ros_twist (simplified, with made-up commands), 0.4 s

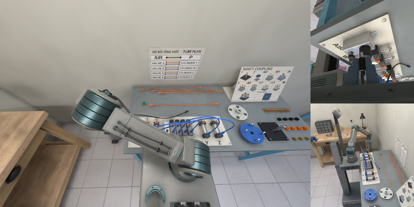R 323 350 121, -22 -59 -78, 93 -36 1, 12. Base. Head 0 54. Camera -3 152 759, 58 0 -81, 0 -100 0

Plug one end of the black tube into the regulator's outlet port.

twist: {linear: {x: -0.098, y: -0.099, z: -0.021}, angular: {x: -0.15, y: 0.05, z: -0.08}}
gripper: {position: 0.000}
cmd_vel: {linear: {x: 0.000, y: 0.000}, angular: {z: 0.000}}
head: {pan: 0.00, tilt: 0.00}
